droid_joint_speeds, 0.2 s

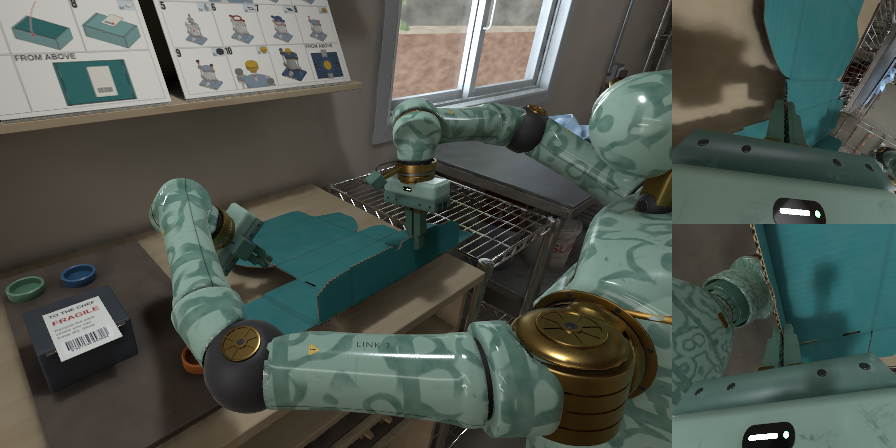R joints 123 5 -88 87 -103 118 -46, 441 43 132, -17 0 -99, 99 0 -17, 3. L joints 95 48 -67 68 150 -102 53, 627 255 83, 4 -69 -72, 1 -72 69, 3. Torso joints 195. Base. Camera 56 618 521, 64 -61 -47, -67 -74 5

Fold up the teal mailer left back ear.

[-0.14, 0.23, -0.09, 0.44, -0.24, -0.28, 0.29, 1.00, 0.36, -0.29, -0.37, 0.40, -0.95, 0.09, 0.61, 1.00, 0.000, 0.000, 0.000, 0.00]
